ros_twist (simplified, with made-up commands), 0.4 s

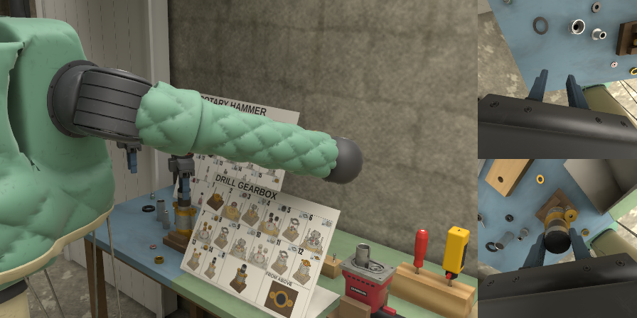R 523 -23 178, 0 0 -100, -62 -79 0, 41. L 556 236 197, 0 0 -100, -51 -86 0, 34. Base. Camera -545 -955 762, 78 53 -32, 57 -82 1

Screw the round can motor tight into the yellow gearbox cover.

right_twist: {linear: {x: 0.001, y: 0.000, z: 0.012}, angular: {x: 0.00, y: 0.00, z: 0.00}}
right_gripper: {position: 0.056}
left_twist: {linear: {x: 0.001, y: 0.001, z: -0.001}, angular: {x: 0.00, y: 0.00, z: 0.00}}
left_gripper: {position: 0.034}
cmd_vel: {linear: {x: 0.000, y: 0.000}, angular: {z: 0.000}}
